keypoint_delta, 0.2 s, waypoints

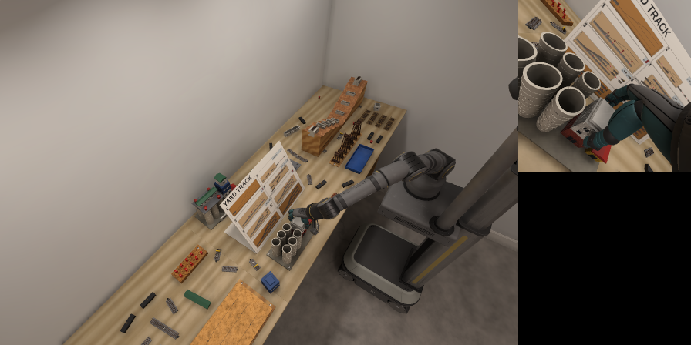R 90 993 557, -1 100 -1, -80 0 60, 64, tips 12 1 105, 18 77 105, 3 78 105. Base. Camera 1091, -6 76 65, 100 8 0

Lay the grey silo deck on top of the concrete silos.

R500470501t500500500i500500500m500500500 B500500500
